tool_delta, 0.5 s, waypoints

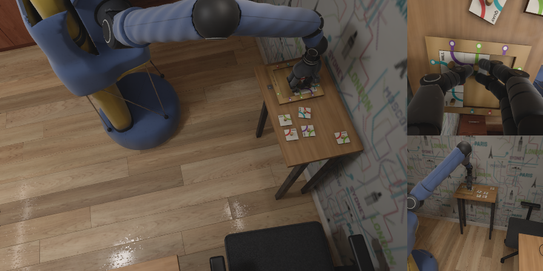R 360 1176 750, 1 100 0, -97 1 -23, 6, tips 0 -16 177, 15 15 179, -15 11 177. Base. Camera 1994, -5 91 41, 100 5 0

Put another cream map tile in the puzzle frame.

R500499494500500500511t500495500i500507499m500507501 B500500500
